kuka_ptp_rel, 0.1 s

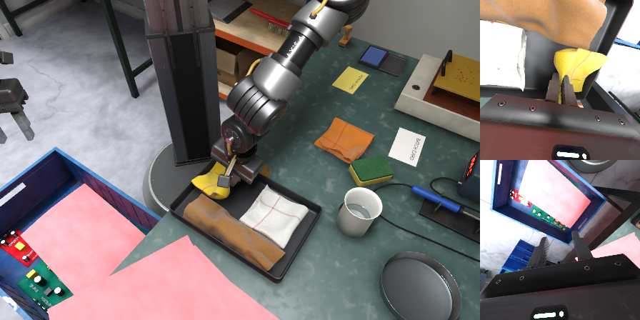R joints 65 64 -107 122 -55 -35 -38, 334 -383 209, 11 0 -99, 4 100 0, 45. L joints 57 4 -111 59 -52 -6 -81, 435 59 58, -14 -13 -98, -71 -68 19, 6. Torso joints 945. Base. Camera 898 -17 741, -60 13 -79, 21 98 0

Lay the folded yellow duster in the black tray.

L: PTP_REL {A1 -0.19, A2 -0.28, A3 -0.25, A4 -1.34, A5 0.33, A6 0.69, A7 -0.74}
L: GRIP(4.5)
